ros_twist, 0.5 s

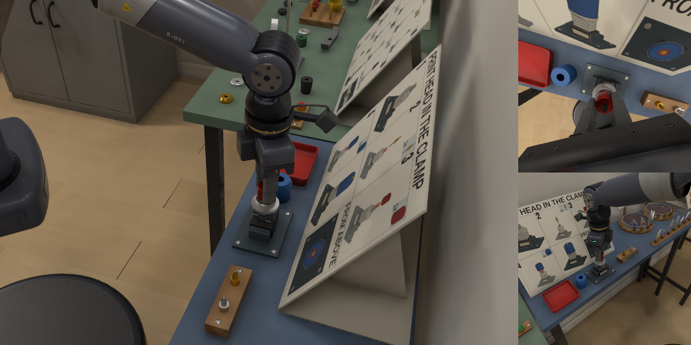R 502 -310 100, 1 0 -100, -16 -99 0, 27. Camera 232 -827 638, 34 68 -65, 91 -42 3

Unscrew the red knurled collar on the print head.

twist: {linear: {x: 0.000, y: 0.000, z: 0.001}, angular: {x: 0.00, y: 0.01, z: 1.93}}
gripper: {position: 0.001}
